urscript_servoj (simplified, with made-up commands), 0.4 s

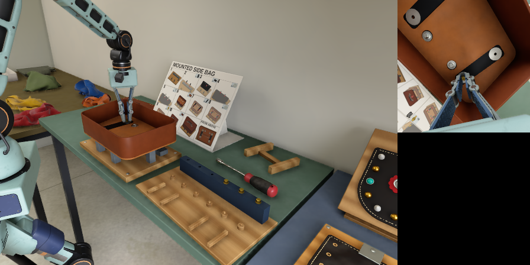R joints -44 21 -10 107 5 53 123, 398 270 103, -1 0 -100, -100 1 1, 10. Torso joints 320. Base. Camera 276 -727 477, 36 84 -41, 92 -39 2
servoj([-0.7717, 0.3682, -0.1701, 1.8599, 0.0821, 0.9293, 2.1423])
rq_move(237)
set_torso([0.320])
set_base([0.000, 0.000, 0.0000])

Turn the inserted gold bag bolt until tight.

servoj([-0.8891, 0.3835, -0.3140, 1.8536, 0.1419, 0.9393, 2.8281])
rq_move(242)
set_base([0.000, 0.000, 0.0001])
